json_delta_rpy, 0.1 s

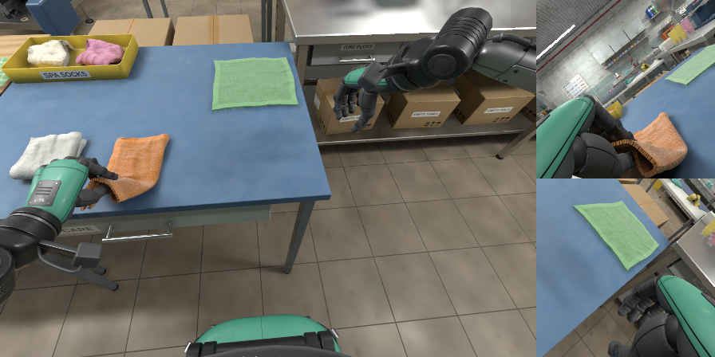R 512 -207 921, -1 0 -100, 94 35 -1, 32, tips 15 23 124, 21 70 126, 4 70 125, -12 71 122, -27 72 109. L 428 274 875, 60 -6 -79, -79 7 -61, 0, tips 15 -36 125, 22 -51 126, 3 -49 126, -12 -46 121, -28 -85 110. Base. Head -5 47. Camera 140 -6 1264, 57 -5 -82, -8 -100 1

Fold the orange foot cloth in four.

{"left": {"position": {"x": 5.8, "y": -0.3, "z": 4.2}, "rotation": {"roll": 0.2, "pitch": 2.6, "yaw": 0.0}}}
